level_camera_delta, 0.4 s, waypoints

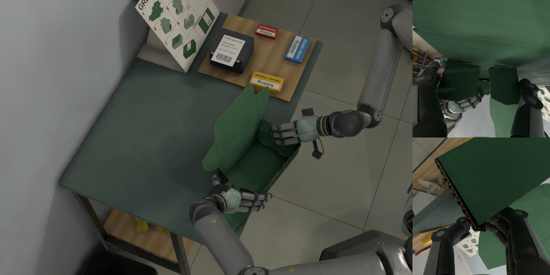R 142 1506 903, -81 53 24, -53 -50 -69, 15, tips 0 -19 143, 23 14 146, 0 13 146, -23 12 145. L 23 1533 730, 43 65 63, -83 2 55, 126, tips 0 82 141, 23 -81 143, 0 -82 142, -23 -91 136. Base. Camera 2371, -4 86 51, 100 5 0

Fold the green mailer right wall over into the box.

R500499500519500485485t500509497i500496499m500493498r500493498 L500500500500500500500t500499501i500501500m500500500r500501500 B500499500
